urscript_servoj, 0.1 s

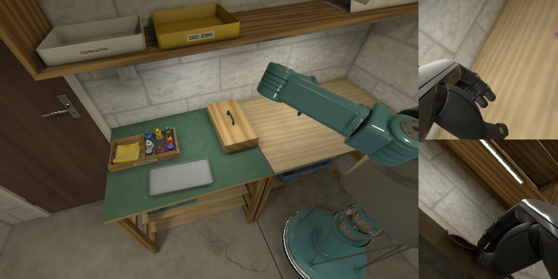R joints 9 43 -95 86 -95 -101 136, 276 -241 810, 91 0 -42, 42 0 91, 6, tips 15 37 123, 21 57 124, 4 59 125. L joints 108 38 -124 112 53 -36 61, 484 109 978, 0 -1 -100, -82 58 -1, 37, tips 15 -21 124, 21 -73 125, 4 -73 126. Torso joints 362. Base. Camera -118 705 1609, 65 -13 -75, -26 -96 -6
servoj([0.1499, 0.7439, -1.6530, 1.4956, -1.6642, -1.7629, 2.3747]) # right
rq_move(239) # right
set_thumb([0.015, 0.037, 0.123]) # right
set_index([0.021, 0.057, 0.124]) # right
set_middle([0.004, 0.059, 0.125]) # right
servoj([1.8827, 0.6594, -2.1679, 1.9571, 0.9251, -0.6316, 1.0721]) # left
rq_move(156) # left
set_thumb([0.015, -0.021, 0.124]) # left
set_index([0.021, -0.073, 0.125]) # left
set_middle([0.004, -0.073, 0.126]) # left
set_torso([0.362])
set_base([0.000, 0.000, 0.0000])

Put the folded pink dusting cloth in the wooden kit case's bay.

servoj([0.1483, 0.7426, -1.6532, 1.4928, -1.6647, -1.7640, 2.3757]) # right
rq_move(242) # right
set_thumb([0.015, 0.035, 0.124]) # right
set_index([0.021, 0.058, 0.125]) # right
set_middle([0.004, 0.058, 0.125]) # right
rq_move(154) # left
set_thumb([0.015, -0.020, 0.124]) # left
set_index([0.021, -0.074, 0.125]) # left
set_middle([0.004, -0.073, 0.125]) # left
